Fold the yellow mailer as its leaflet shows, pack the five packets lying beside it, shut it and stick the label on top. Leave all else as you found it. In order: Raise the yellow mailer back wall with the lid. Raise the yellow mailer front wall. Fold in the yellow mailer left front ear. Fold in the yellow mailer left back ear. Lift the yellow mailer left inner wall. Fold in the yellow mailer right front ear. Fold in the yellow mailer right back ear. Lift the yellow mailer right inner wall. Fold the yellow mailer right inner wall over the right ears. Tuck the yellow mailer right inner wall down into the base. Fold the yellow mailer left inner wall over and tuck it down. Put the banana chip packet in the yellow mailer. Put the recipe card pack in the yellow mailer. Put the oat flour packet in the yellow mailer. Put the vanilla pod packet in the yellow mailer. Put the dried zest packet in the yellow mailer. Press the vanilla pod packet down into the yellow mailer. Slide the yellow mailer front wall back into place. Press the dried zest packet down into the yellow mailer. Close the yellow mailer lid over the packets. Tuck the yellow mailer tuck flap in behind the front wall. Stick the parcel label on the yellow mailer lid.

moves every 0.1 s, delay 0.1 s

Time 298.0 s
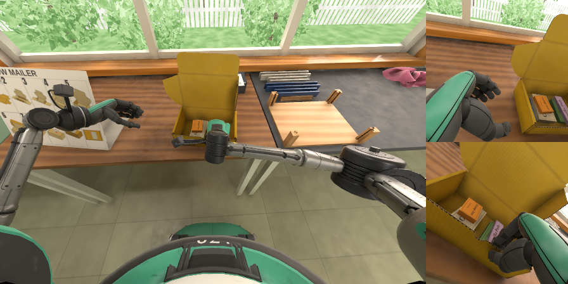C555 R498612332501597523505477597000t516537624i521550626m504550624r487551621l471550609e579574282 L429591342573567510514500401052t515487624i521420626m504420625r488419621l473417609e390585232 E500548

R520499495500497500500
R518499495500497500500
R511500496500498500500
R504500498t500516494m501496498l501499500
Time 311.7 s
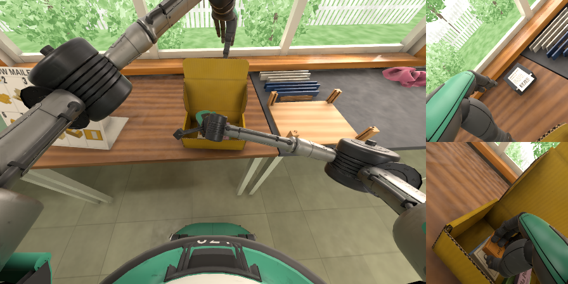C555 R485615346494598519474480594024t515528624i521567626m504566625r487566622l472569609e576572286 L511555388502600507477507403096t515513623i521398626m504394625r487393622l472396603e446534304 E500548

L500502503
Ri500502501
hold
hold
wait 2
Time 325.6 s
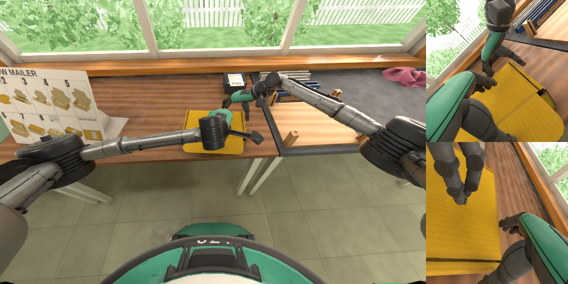C555 R521614369494600504412493546096t515488623i521606624m504606625r487607622l472604603e588558286 L508601334506597523477524406096t516508623i521396625m504394625r487393622l472396603e414569288 E500548

hold
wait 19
R500500498 L499507497504500499500
R500500496 L498513495509500498500
R500500495 L498515497513500497500
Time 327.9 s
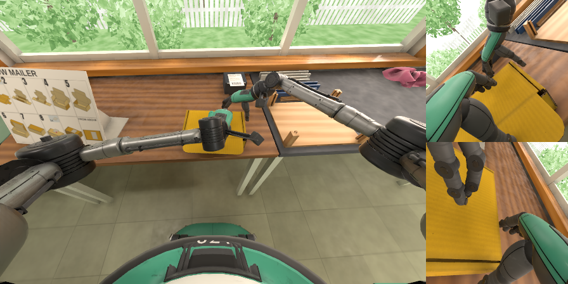C555 R521614369494600504411493546096t515488623i521606624m504606625r487607622l472603603e588558286 L508602334506597525478526406096t516508623i521396625m504394625r487393622l472396603e414569287 E500548

R499499496500501500500 L498516501515501497500
L499513503511501498500
L499506503t499497500
L499491503500500500500
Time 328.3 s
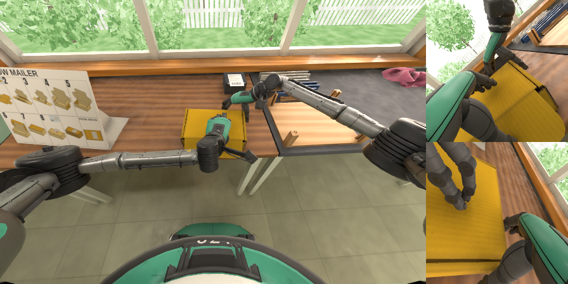C555 R521614368494600504412493547096t515488623i521606624m504606625r487607622l472603603e589558286 L508606334511591541478542412096t516510622i521396625m504394625r487393622l472396603e411573284 E500548

L499476502498499501500e501490508
L500467502497499501500e503485512
L501463502495500501500
L501463501492500502500
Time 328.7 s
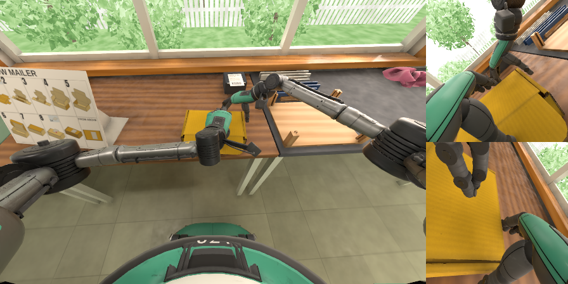C555 R521614367494600503412493547096t515488623i521606624m504606625r487607622l472603603e589558285 L507597334510592538479539411096t516508622i521396625m504394625r487393622l472396603e412569286 E500548

L501464499491500502500
L501469492489500503500t500502501
L500478484488500503500t500504501e509488511
L500497481489500502500
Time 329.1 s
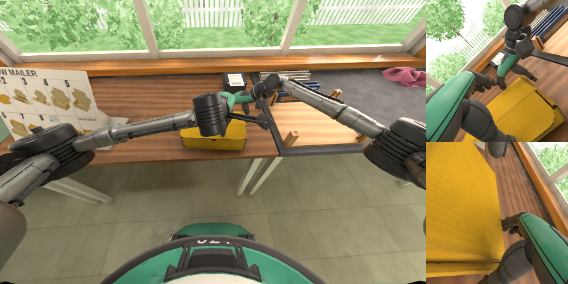C555 R521614367494600503412493547096t515488623i521606624m504606625r487607622l472603603e589558285 L507583332506597525477526406096t515508623i521396625m504394625r487393622l472396603e416564292 E500548

L499513483492500502500t500502500
L499513490
L500505497
L500501500499500500500
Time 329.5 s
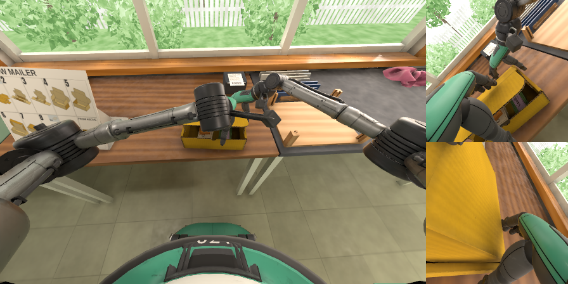C555 R521614367494600503412493547096t515488623i521606624m504606625r487607622l472603603e589558285 L507584325504599514477514404096t515512623i521396625m504394625r487393622l472396603e417563292 E500548

hold
hold
hold
hold
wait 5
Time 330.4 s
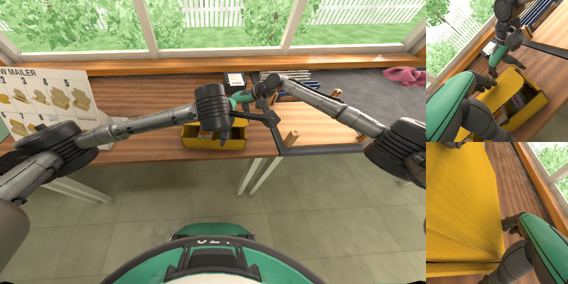C555 R521614367494600503412493547096t515488623i521606624m504606625r487607622l472603603e589558285 L507585325504599513477513404096t515512623i521396625m504394625r487393622l472396603e417564292 E500548

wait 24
R500500499 L501493511
L501487521
L501492522501500500500
L501501517
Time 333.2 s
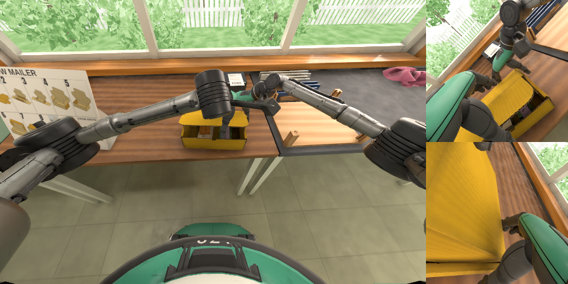C555 R521614367494600504412493547096t515488623i521606624m504606625r487607622l472603603e589558285 L507582331504599513477513404096t515512623i521396625m504394625r487393622l472396603e418562293 E500548

L500508512504500499500
L500513509506500498500
L499517507507500498500
L499518507508500498500t499492503e492505494
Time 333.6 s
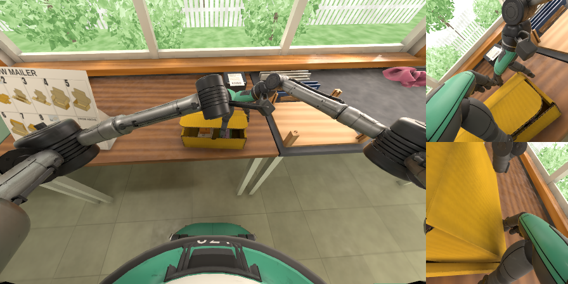C555 R522614368494600504412493547096t515488623i519607624m504606625r487607622l472603603e589558286 L508585336505598518477519405096t516520620i521396625m504394625r487393622l472396603e417563293 E500548

Ri503499501 L499518506508500499500t499489504e492505493
R499500498 L499518506508500499500t498487505e494508492
Ri504498501 L499519505508500498500t498486505e494509492
L499518505507500498500t498487504
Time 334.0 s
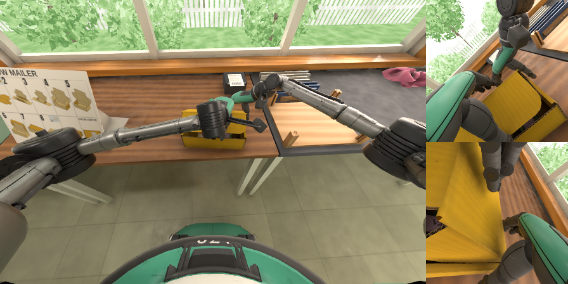C555 R521614368494600503412493548096t515488623i519607624m504606625r487607622l472603603e589558285 L508593338507595529477530407096t516516622i521396625m504394625r487393622l472396603e415566290 E500548

Ri505498501 L499513509507500498500t499489503
L500508513508500498500
L500504516506500499500
Ri504498501 L500500516504500499500t500496501
